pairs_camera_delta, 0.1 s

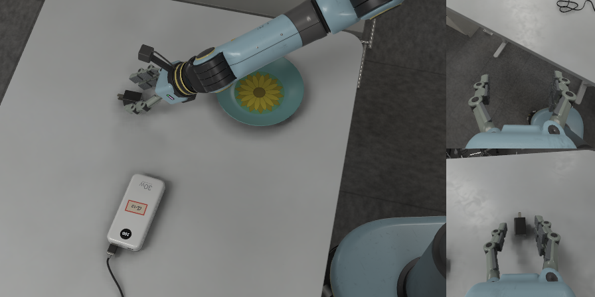R -181 -110 1524, -72 15 67, 24 -86 45, 54. L 261 477 1090, -64 53 56, -27 -83 48, 104. Camera 1331, 0 -46 -89

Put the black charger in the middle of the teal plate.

R: position x=-4 y=+3 z=+9 | L: position x=+0 y=+0 z=+0
